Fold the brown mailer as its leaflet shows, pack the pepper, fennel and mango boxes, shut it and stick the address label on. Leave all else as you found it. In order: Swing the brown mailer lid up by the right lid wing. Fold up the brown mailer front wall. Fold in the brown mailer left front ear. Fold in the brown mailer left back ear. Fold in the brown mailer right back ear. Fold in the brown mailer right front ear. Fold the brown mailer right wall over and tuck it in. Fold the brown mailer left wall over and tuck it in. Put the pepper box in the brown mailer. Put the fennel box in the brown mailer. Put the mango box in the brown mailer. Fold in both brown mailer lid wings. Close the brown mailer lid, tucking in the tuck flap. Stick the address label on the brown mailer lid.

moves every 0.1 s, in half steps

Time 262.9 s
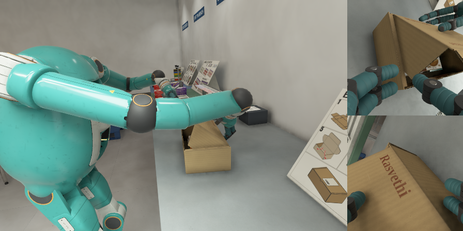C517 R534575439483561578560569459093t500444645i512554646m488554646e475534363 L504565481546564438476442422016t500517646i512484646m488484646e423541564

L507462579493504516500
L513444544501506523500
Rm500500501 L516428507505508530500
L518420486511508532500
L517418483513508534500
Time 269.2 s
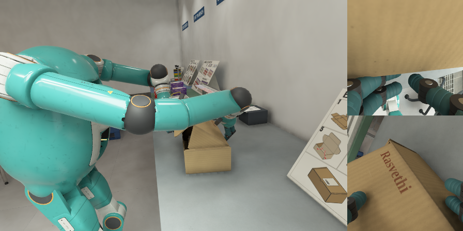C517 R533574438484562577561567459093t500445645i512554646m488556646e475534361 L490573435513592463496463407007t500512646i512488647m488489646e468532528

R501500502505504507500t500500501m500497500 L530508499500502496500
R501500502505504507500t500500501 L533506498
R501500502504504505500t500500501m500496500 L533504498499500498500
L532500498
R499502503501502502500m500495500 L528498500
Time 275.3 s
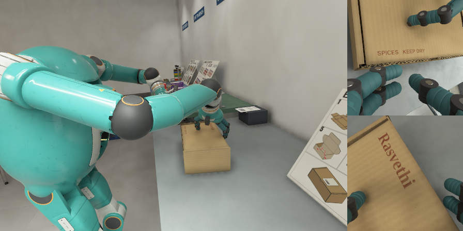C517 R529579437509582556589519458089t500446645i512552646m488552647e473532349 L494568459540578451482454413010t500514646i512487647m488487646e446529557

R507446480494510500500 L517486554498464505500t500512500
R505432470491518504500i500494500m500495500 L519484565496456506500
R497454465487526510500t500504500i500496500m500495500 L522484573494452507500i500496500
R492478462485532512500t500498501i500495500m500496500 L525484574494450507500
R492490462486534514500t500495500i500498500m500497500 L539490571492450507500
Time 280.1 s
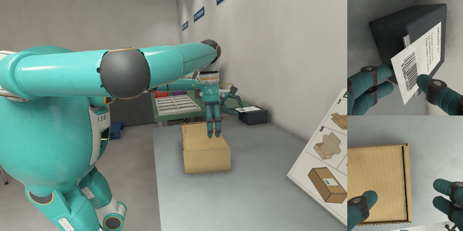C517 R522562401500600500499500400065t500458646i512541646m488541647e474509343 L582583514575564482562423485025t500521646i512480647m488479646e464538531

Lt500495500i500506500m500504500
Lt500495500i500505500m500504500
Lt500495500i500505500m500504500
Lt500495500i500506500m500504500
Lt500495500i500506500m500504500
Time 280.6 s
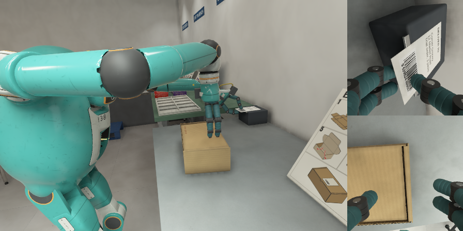C517 R522562401500600500499500400065t500458646i512541646m488541647e474509343 L582583514575564482562423485012t500514646i512487647m488484646e464538531

Lt500495500i500506500m500504500
Lt500495500i500506500m500505500
Lt500495500i500506500m500505500
Lt500495500m500505500
Lt500500499i500501499m500505500
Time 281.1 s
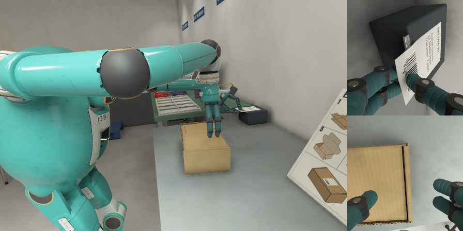C517 R522562401500600500499500400065t500458646i512541646m488541647e474509343 L581583514575564482562423485001t500509646i512492648m488490647e464538531

Lm500505500
Lt500496498i500504498m500501499
Lt500491497i500507498m500502498
Lt500487496i500510497m500504498
Lt500487495i500511496m500506497
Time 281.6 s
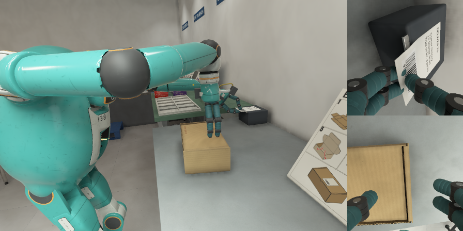C517 R522562401500600500499500400065t500458646i512541646m488541647e474509343 L582583514575564482562423485000t500508645i512493647m488492646e464538531

Lm500507497
Lt500489495
hold
hold
L494494500
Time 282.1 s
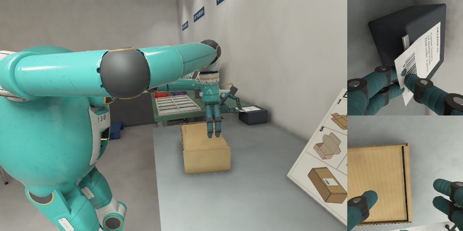C517 R522562401500600500499500400065t500458646i512541646m488541647e474509343 L582583514575564482562423485000t500508646i512493647m488492646e464538531

R500500500 L487484499
L478472498
L473456498
L471446496
L469444497
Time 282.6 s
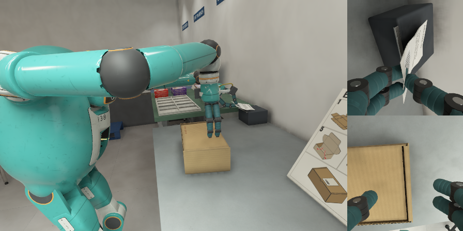C517 R522562401500600500499500400065t500458646i512541646m488541647e474509343 L575572514575564483562423485000t500507645i512495647m488493646e459537539

L464444497
L462444496
L457448495
L455452496
L464464497
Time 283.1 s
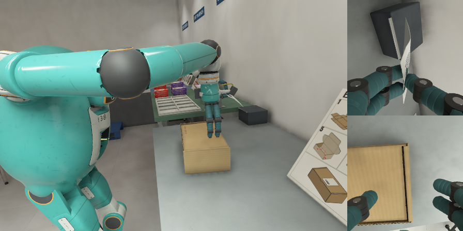C517 R522562401500600500499500400065t500458646i512541646m488541647e474509343 L564558512575564483562423485000t500507645i512495647m488493646e453532549

L475474497
L486486497
hold
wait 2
L500500500
hold
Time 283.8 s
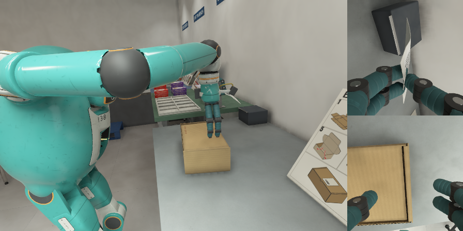C517 R522562401500600500499500400065t500458646i512541646m488541647e474509343 L562555512575564482562423485000t500507645i512495647m488493646e451530552

L494500491
L483500474501502502500
L468500452
L454500432500504500500
L448500422500504500500
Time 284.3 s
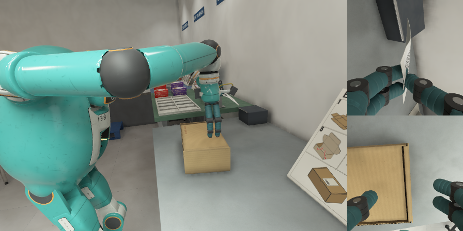C517 R522562401500600500499500400065t500458646i512541646m488541647e474509343 L555555502574564481562423484000t500507645i512495647m488493646e450532552

L446500418500504500500
L446500418500504500500
L446500418500504500500
L446498418500504500500
L446498418501504502500
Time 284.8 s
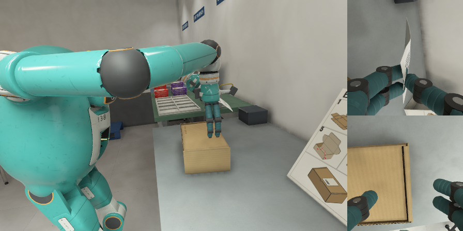C517 R522562401500600500499500400065t500458646i512541646m488541647e474509343 L541555479574564479561423482000t500507645i512495647m488493646e452537547

L446500418501504502500
L446500418500504500500
L446500418500504500500
L446498418500504500500e531512453
L447498420500504500500
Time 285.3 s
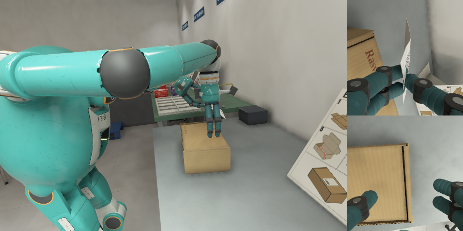C517 R522562401500600500499500400065t500458646i512541646m488541647e474509343 L526554456573564476561423480000t500507645i512495647m488493646e459541536

L447500420501504502500t500491496m500507497
L447500420501504502500
L448504424500504500500
L459516441
L478532470
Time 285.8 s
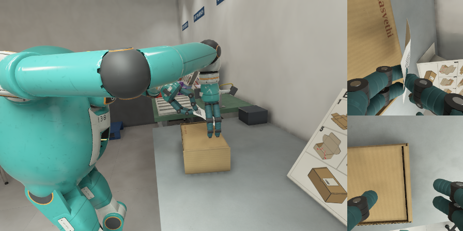C517 R522562401500600500499500400065t500458646i512541646m488541647e475509343 L513556436572564474560423478000t500507645i512495647m488493646e466546520

L492538490
L497530499498502501500
L496522500
L492518501
L489516500
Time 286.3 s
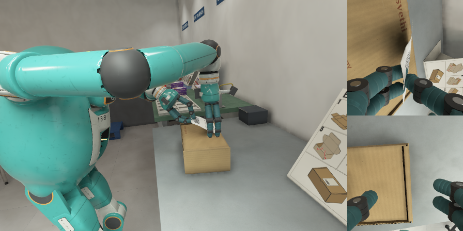C517 R522562401500600500499500400065t500458646i512541646m488541647e475509343 L511563434572564473560423478000t500507645i512495647m488493646e463550520

L487518501
L487520501
L489522500e495504504
R499502509 L491522499e501492508
R496508523 L492520501e508480510
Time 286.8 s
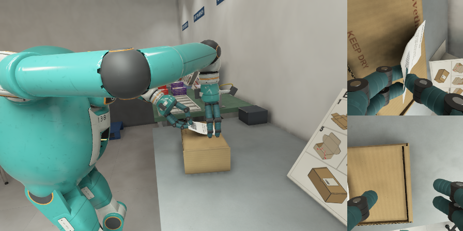C517 R522562401500600500499500400065t500458646i512541646m488541647e475509344 L508569434572564473560423478000t500507645i512495647m488493646e461552522

R493514543 L492518501e513472510
R490520562500498500500 L494518500e514470509
R490520573 L496514501e513474506
R488524573 L499512503501500502500e508480503
R490528558 L498508501e504486500
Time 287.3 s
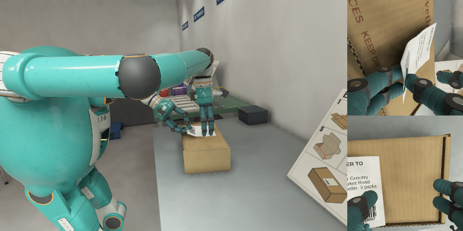C517 R519567418500600500499500400065t500458646i512541646m488541647e478512355 L506573435572564473560423478000t500507645i512495647m488493646e464545524

R494532535
R497540514
R500538504
R501532502
R500524500
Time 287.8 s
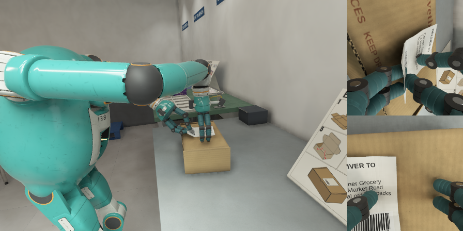C517 R519576423500600500500500400064t500459645i512541646m488541647e479516359 L506574435572565474560424478000t500507645i512493648m488494646e465544524

R499522498t500498500 L499498498500500500500
Li500513494m500504498
Rt500497501
Ri500500501
Rt500496501
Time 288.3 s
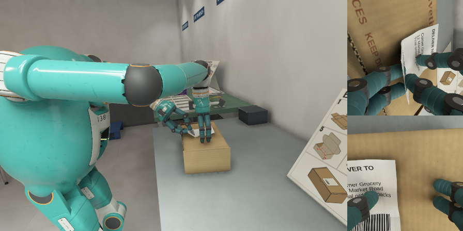C517 R519576423501600501500501400064t500460645i512541646m488541647e479517359 L506574435572565474561424478000t500507645i512492648m488495645e464544524

Rt500496501 Lt500495498i500507497m500502499
Rt500495501 L499492496t500499500i500501500m500500501
L499490496t500502500i500499500m500498500
L499490496t500503500i500497500m500497500
Rt500494501 L499492496t500504500i500497499m500496500
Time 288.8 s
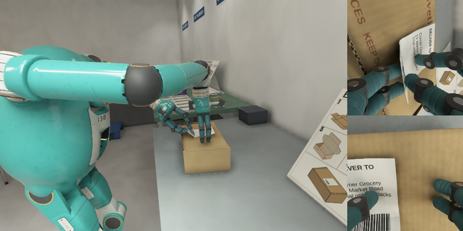C517 R519576423501600501500501400064t500459645i512541646m488541647e479517359 L506574435572565474561424478000t500508646i512489649m488492646e465544524

L497492497t500508500i500492498m500492500
Ri500501501 L497492497t500511500i500489497m500486500
Rt500494502i500501502 L499490498i500490496m500485499
R499518498i500502502 Lm500488499
Li500496497m500498501
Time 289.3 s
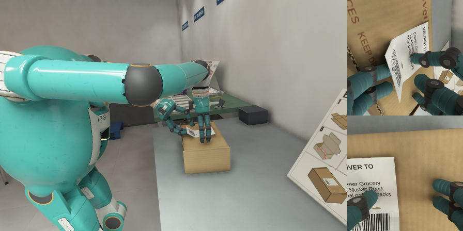C517 R519576423501600500499500400065t500458646i512540647m488541647e479517359 L507572435572564474560423478026t500520646i512478647m488476646e465544524

Li500498498m500503501
Rt500494500i500503501 Li500499498m500505501
Lm500504500
L491498499i500500499
Ri500504501 L487500501
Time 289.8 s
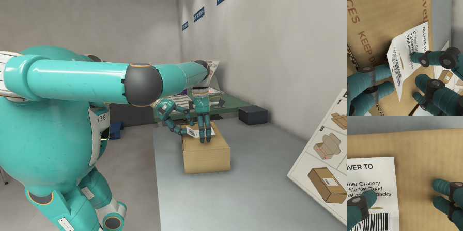C517 R519576423501600500499500400066t500457646i512540647m488541647e479517359 L507572435572564474560423478025t500521646i512477646m488480647e465544524

Rt500495500 L480500499i500501500
Ri500504501 L474500499i500502500e504494499
Rt500497500 L470500501e510484498
Ri500504501 L470500499e514476499
Rt500501500i500504501 L477500501i500502499e514476497
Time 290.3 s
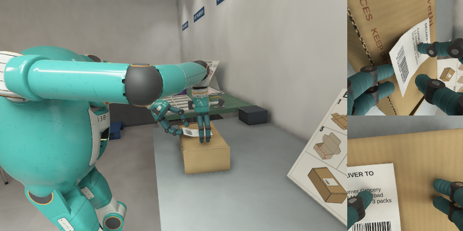C517 R518576423501600500499500400071t500452646i512540646m488541647e479517359 L500572435572564473560423478024t500521646i512479646m488480647e467541524

Rt500503500 L486502501i500501500e510480498
Rt500504500 L492502501e506488498
Rt500505500 Le502494499
Rt500506500
Rt500507500i500504502 L502502499
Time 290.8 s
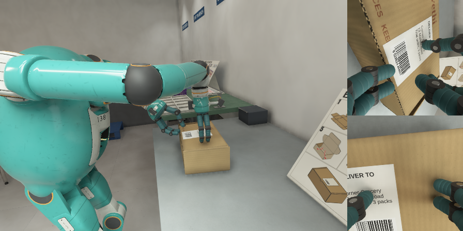C517 R518576423501600500499500400071t500454646i512541646m488541647e479517359 L498572435572564473560423478023t500521646i512480646m488480647e468538524

hold
R502514493t500508500i500493501m500492500 L502500510
R502508493501498502500t500512500i500488500m500488500 L504494531
R500498496501496502500t500512500 L506488558
R498484501501496502500t500504500i500497500m500498500 L505482584e464458589
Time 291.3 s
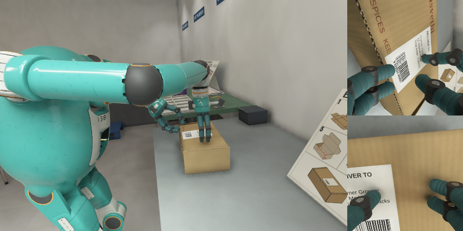C517 R518576423501600500501500400051t500465646i512534647m488532647e479516359 L498571441572564474560424478023t500521646i512480646m488480647e465536531

R499476509501496502500t500512497i500491498m500492498 L506478598506504504500e455436599
R504478520t500520494i500485496m500484496 L508480602516508507500e449420595
R508490527t500503500i500497500m500498500 L511486594523512510500e453416577
R514498529 L513488581527514515500e462418556
R514504529 L513492572528516517500e468426538
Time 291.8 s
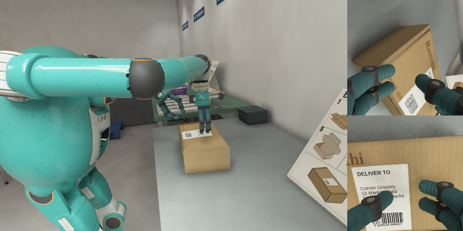C517 R520572428500600500502500400034t500475644i512526646m488525646e480514365 L500566467565573479563433461023t500521646i512480646m488480647e453516553

R514500531500498500500 L514490568528516517500
R511504528 L513492566528516517500
R510512524 L513492566529516514500
R507520517 L513492566529516514500
R504526509 L514492568530516516500
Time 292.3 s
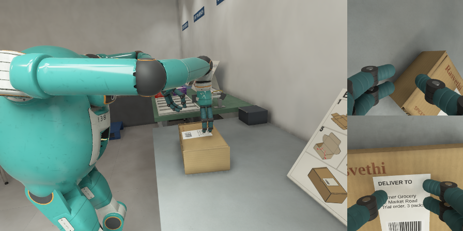C517 R523573435500600500503500400041t500470645i512529647m488529646e480514373 L503563486551586491564456436023t500521646i512480646m488480647e446502559

R501526502 L512492558527516515500
R501522497 L509494544521512511500
R501516497 L507498528513506506500
Rt500499500i500501501
R502516499 L503502503
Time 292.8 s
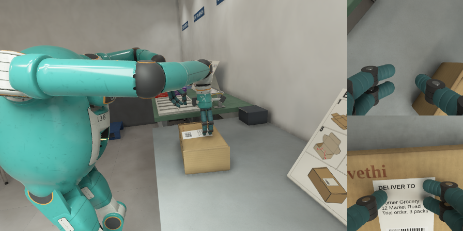C517 R523576435501600500503500400041t500470645i512529646m488529646e480516374 L505562497543590501561473425023t500521646i512480646m488480647e444498560

hold
Rt500499501
R501516497
hold
Ri500501502 L506500498
hold
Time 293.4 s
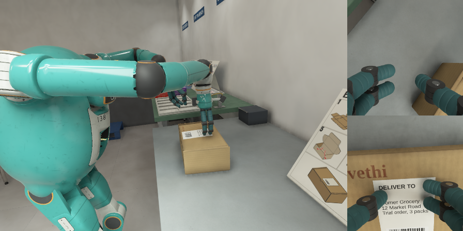C517 R523576435501600500503500400041t500470645i512529646m488529646e480516374 L505562497543590501561473425023t500521646i512480646m488480647e444498560

Rt500498501i500502502 L504500500
hold
hold
R502504499
R497492499
R482482498
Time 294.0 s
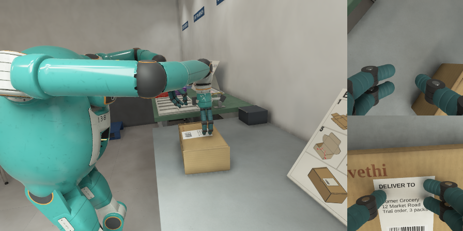C517 R522575435500600500503500400044t500469646i512530648m488529646e480515373 L506562497543590501561473425023t500521646i512480646m488480647e444498560

R463478498t500500499i500501500
R448486499t500501499i500499499
R442498499
R442504499
R448508499
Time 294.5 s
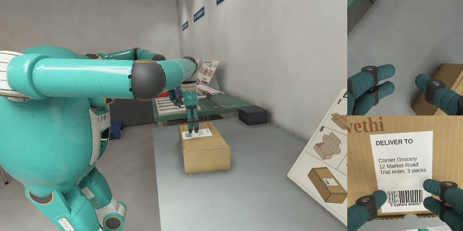C517 R508572435501600500503500400042t500470645i512529647m488529646e480515366 L506562497543590501561472425023t500521646i512480646m488480647e444498560

R463520499
R483532500
R496530500
R500522500
R500518500
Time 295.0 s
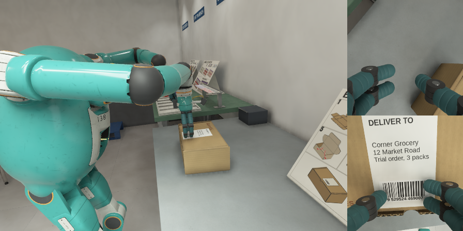C517 R504577435501600500503500400042t500470645i512529646m488529646e479518364 L505562497543590501561472425023t500521646i512480646m488480647e444498560

hold
Rt500500501
hold
R500514500t500494501i500505501m500505500 Lt500504500i500496500m500496500
R500498500t500483501i500516501m500515500 Lt500513500i500488500m500488500
R500476496t500471499i500528500m500527499 Lt500520500i500480500m500480500
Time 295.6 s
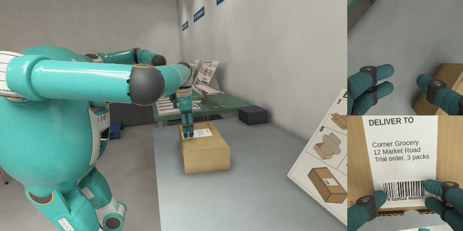C517 R504576435500600500503500400049t500466646i512532646m488533647e479518364 L505562497542591501561473425030t500524646i512477646m488477647e444498560

R502450478501500497500t500469498i500533498m500524499 Lt500526500i500474500m500474500
R502436456500500494500t500486499i500516499m500513500 Lt500524500i500475500m500475500
R501456431500500494500t500498500i500503500
R501476416501500491500i500495501 Lt500509499
R504486406500500489500
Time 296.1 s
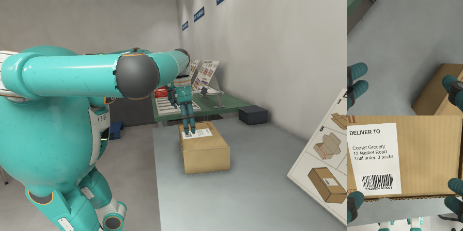C517 R505565421506600500503500400096t500443645i512557646m488555647e477511350 L506562497543590501561472425090t500554646i512447647m488447647e444498560

R504484406500500489500
R503484409500500489500t500501500
R503486409500500489500
R503486409498500490500
R502486407498500490500
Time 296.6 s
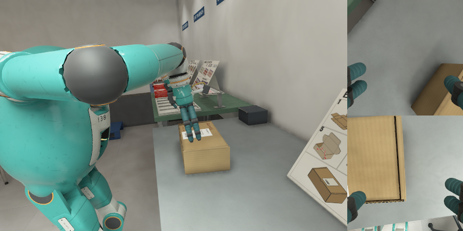C517 R507560395517598500503500400093t500445645i512555647m488555647e465507327 L506562497543590501561472425092t500555645i512446647m488446647e444498560

R502486407500500489500
R503486411501500491500
R503490426499500492500
R501492448500500494500
R501496474
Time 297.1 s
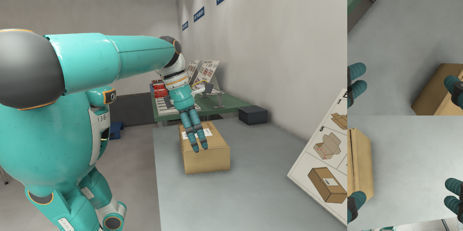C517 R508557374526597501503500400093t500445645i512555647m488555647e451503311 L506562497543590501561472425092t500555645i512446647m488446647e444498560

hold
hold
hold
hold
L497500499
hold
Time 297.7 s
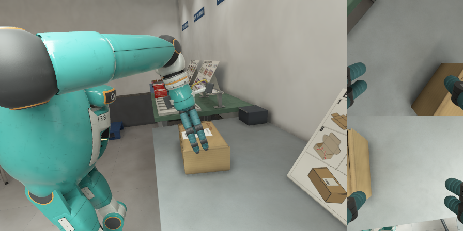C517 R508557373526597501503500400093t500445645i512555647m488555647e450503311 L505562497543590501561473425092t500555645i512446647m488446647e444498560

hold
hold
hold
hold
hold
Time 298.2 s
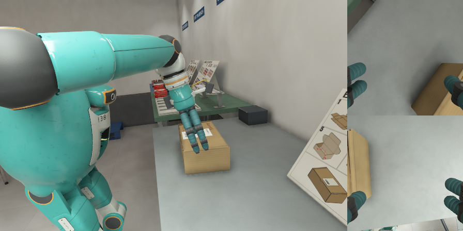C517 R508557373526597501503500400093t500445645i512555647m488555647e450503311 L505562497543590501561473425092t500555645i512446647m488446647e444498560

hold
hold
hold
hold
hold
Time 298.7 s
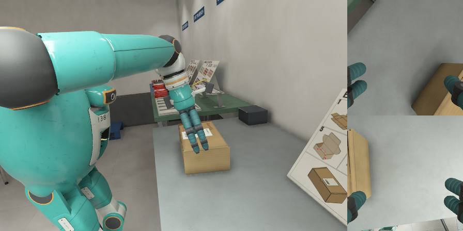C517 R508557373526597501503500400093t500445645i512555647m488555647e450503311 L505562497543590501561473425092t500555645i512446647m488446647e444498560

done
